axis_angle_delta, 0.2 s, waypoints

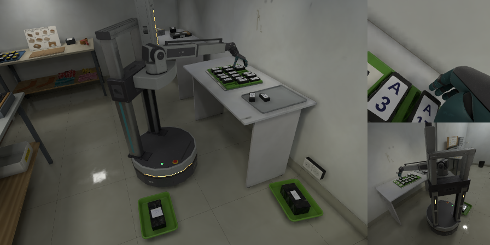R 552 703 781, 0 -1 -100, 82 57 0, 93, tips 15 -7 122, 21 101 120, 4 102 123, -13 103 119, -28 99 99. Base. Camera 828 -1374 1587, -33 75 -57, 93 35 -8

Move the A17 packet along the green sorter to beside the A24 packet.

position: 0.0 0.0 -0.6; rotation: 0.25 0.10 0.96 0.2; gripper: 9.2; thumb: -0.1 0.0 0.0; index: 0.0 0.1 -0.1; middle: 0.0 -0.1 0.0; ring: 0.0 0.0 0.0; little: 0.0 0.0 0.0
base: -0.1 0.0 0.0
